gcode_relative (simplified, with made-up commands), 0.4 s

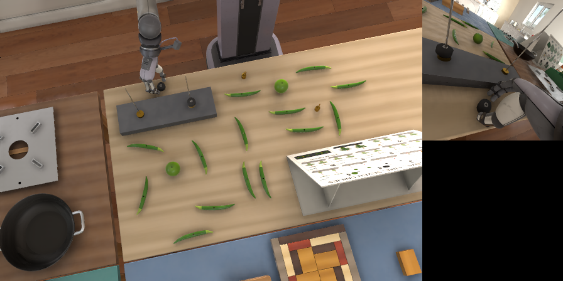R 322 -418 23, 17 21 -96, 77 -64 0, 36, tips 13 14 105, 20 64 106, 6 61 105, -8 34 55. Base. Camera 902 -316 1109, -31 3 -95, 19 98 -3

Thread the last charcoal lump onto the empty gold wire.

G91 G1 X0.0 Y0.2 Z-2.7 A-0.4 B0.0 C0.0 S8.2
M100 (thumb) 0.1 5.8 0.0
M100 (index) 0.0 -8.4 0.1
M100 (middle) 0.0 -7.2 0.0
